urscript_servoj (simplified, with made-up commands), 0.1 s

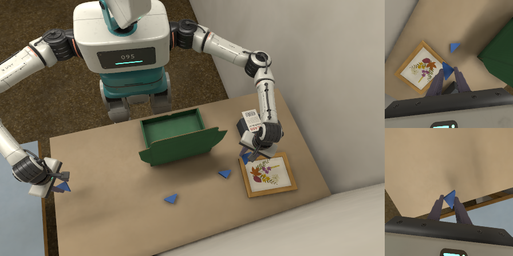R joints 97 54 -103 89 -86 82 -34, 505 -333 948, 0 0 -100, 92 -38 0, 33. L joints 91 56 -86 72 89 -95 -23, 532 425 998, 0 0 -100, -62 -78 0, 33. Torso joints 400. Base. Camera 761 41 1959, -37 17 -91, 20 97 10
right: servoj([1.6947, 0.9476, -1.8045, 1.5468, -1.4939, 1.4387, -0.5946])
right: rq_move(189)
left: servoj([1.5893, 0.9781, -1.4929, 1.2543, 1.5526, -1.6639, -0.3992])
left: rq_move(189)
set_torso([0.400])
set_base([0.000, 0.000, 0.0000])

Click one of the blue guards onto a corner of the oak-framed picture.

right: servoj([1.6948, 0.9426, -1.8048, 1.5453, -1.4943, 1.4410, -0.5910])
right: rq_move(216)
left: servoj([1.5886, 0.9818, -1.4920, 1.2576, 1.5530, -1.6606, -0.3994])
left: rq_move(216)
set_base([0.000, 0.000, -0.0835])
